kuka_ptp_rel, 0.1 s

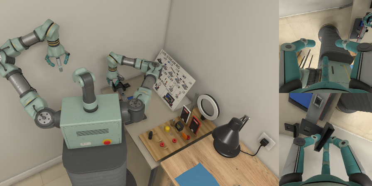R joints 86 33 -86 103 -126 109 111, 485 -123 186, -2 6 -100, -25 97 6, 10, tips 0 -23 147, 6 6 146, -6 6 146. L joints 125 38 -79 107 -108 143 -23, 364 171 490, -1 0 -100, 69 -72 -1, 59, tips 0 38 139, 32 -19 139, -32 -19 139. Torso joints 407. Base. Camera -661 -75 1340, 67 -15 -73, -16 -99 6

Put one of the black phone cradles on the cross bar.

R: PTP_REL {A1 -0.50, A2 0.00, A3 -0.10, A4 0.07, A5 -0.31, A6 -0.37, A7 0.23}
R: GRIP(0.6)
L: GRIP(59.3)
